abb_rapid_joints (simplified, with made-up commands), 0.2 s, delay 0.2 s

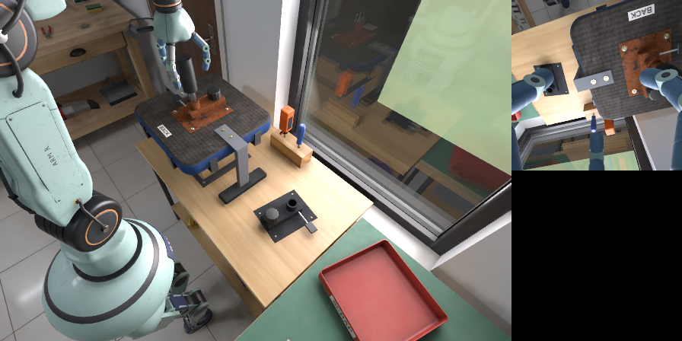R joints -26 -1 93 -2 84 -19, 362 164 524, 0 0 -100, 71 70 0, 100, tips 0 -58 147, 50 29 147, -50 29 147. Torso joints 316. Base. Camera 104 -448 916, 39 47 -79, 77 -63 0
MoveAbsJ [-25.8,-0.8,93.0,-2.0,83.9,-18.8], v10, fine, tool0;
g_MoveTo 99.6;
Set_thumb [0.0,-57.9,146.6];
Set_index [50.1,28.7,146.7];
Set_middle [-50.1,28.7,146.7];
Set_torso [315.6];
Set_base [0.0,0.0,0.0];

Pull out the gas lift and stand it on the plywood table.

MoveAbsJ [-25.7,-0.8,93.0,-2.0,83.9,-18.9], v200, fine, tool0;
g_MoveTo 100.2;
Set_thumb [0.0,-58.0,146.0];
Set_index [50.5,29.4,146.4];
Set_middle [-50.5,29.4,146.4];
Set_base [35.1,62.1,0.7];
